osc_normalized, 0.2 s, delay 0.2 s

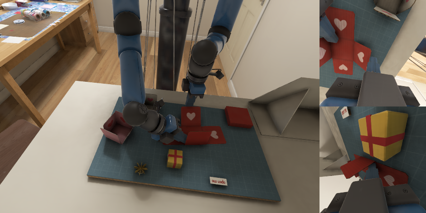R 523 96 33, -13 76 -64, 12 -63 -77, 0. L 383 108 81, 0 0 -100, -98 -18 0, 0. Base. Camera 849 10 537, -68 -3 -73, -12 99 6

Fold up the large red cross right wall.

[0.000, 0.000, 0.000, 0.000, 0.000, 0.000, 1.00, 0.161, 0.028, -0.007, 0.026, -0.101, -0.002, 1.00, 0.000, 0.000, 0.000]
